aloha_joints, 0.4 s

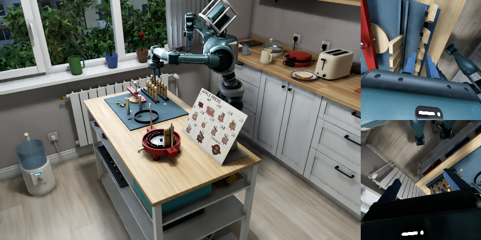R joints 127 48 -82 131 -47 99 -92, 249 -151 360, -1 0 -100, -1 100 0, 110. L joints 92 3 -95 69 -86 86 6, 504 -39 156, 0 0 -100, -86 -50 0, 25. Torso joints 377. Base. Camera 315 2151 1000, 0 -87 -49, -100 0 -1
[1.614, 0.054, -1.666, 1.199, -1.496, 1.497, 0.098, 0.23, 2.212, 0.830, -1.426, 2.283, -0.825, 1.729, -1.606, 1.00, 0.377, 0.000, 0.000, 0.000]

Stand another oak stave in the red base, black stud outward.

[1.572, 0.051, -1.691, 1.196, -1.525, 1.456, 0.099, 0.23, 2.211, 0.830, -1.426, 2.283, -0.825, 1.729, -1.606, 1.00, 0.377, 0.000, 0.000, 0.000]
